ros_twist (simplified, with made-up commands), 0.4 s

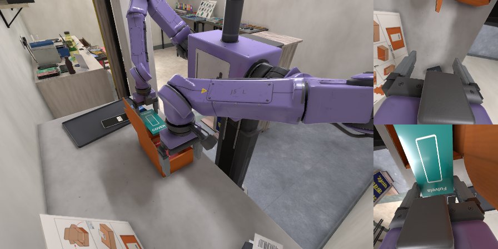R 339 -200 932, 1 -2 -100, 100 4 0, 83. L 402 233 1054, 0 2 -100, -100 -4 0, 94. Base. Camera 577 529 1465, -42 -66 -63, -84 54 0

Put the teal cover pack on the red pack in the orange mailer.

right_twist: {linear: {x: -0.007, y: 0.186, z: -0.010}, angular: {x: 0.00, y: 0.00, z: 0.00}}
right_gripper: {position: 0.082}
left_twist: {linear: {x: 0.000, y: 0.000, z: 0.000}, angular: {x: 0.00, y: 0.00, z: 0.00}}
left_gripper: {position: 0.094}
cmd_vel: {linear: {x: 0.000, y: 0.000}, angular: {z: 0.000}}
